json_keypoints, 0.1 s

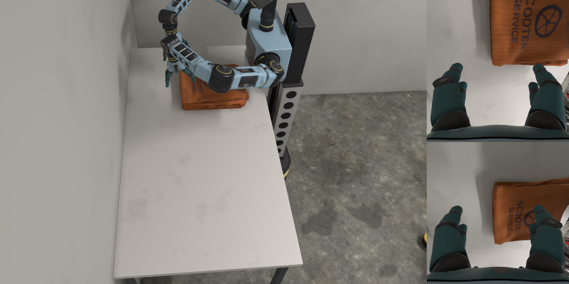R 469 -96 193, -15 0 -99, -99 0 15, 112, tips 18 -66 131, 19 66 131, -19 66 131, -19 -67 131. L 468 95 193, -16 0 -99, -99 0 16, 112, tips 18 66 131, 19 -66 131, -19 -66 131, -19 66 131. Base. Camera 527 1468 1492, -10 -60 -79, -99 13 3
{"right": {"points": [486.9, -95.8, 311.7, 533.6, -96.0, 183.0, 403.5, -95.8, 203.1], "thumb": [18.5, -66.4, 131.2], "index": [18.6, 66.5, 131.2], "middle": [-18.6, 66.3, 130.8], "ring": [-18.6, -66.6, 131.1]}, "left": {"points": [487.0, 94.6, 311.6, 403.3, 94.8, 203.3, 533.4, 94.5, 182.9], "thumb": [18.3, 65.8, 130.9], "index": [18.6, -65.8, 131.3], "middle": [-18.6, -66.0, 131.2], "ring": [-18.6, 66.4, 131.2]}, "base": [0.0, 0.0, 0.000]}

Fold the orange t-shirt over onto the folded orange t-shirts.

{"right": {"points": [469.4, -94.2, 333.3, 521.2, -94.8, 206.6, 390.3, -94.6, 221.6], "thumb": [18.5, -65.9, 131.2], "index": [18.6, 66.4, 131.3], "middle": [-18.6, 65.6, 131.1], "ring": [-18.6, -66.5, 131.2]}, "left": {"points": [468.6, 95.7, 333.3, 389.6, 95.4, 221.5, 520.5, 95.2, 206.7], "thumb": [18.3, 65.6, 131.2], "index": [18.6, -64.9, 131.2], "middle": [-18.6, -65.8, 131.2], "ring": [-18.6, 66.3, 131.3]}, "base": [0.1, 0.0, 0.000]}
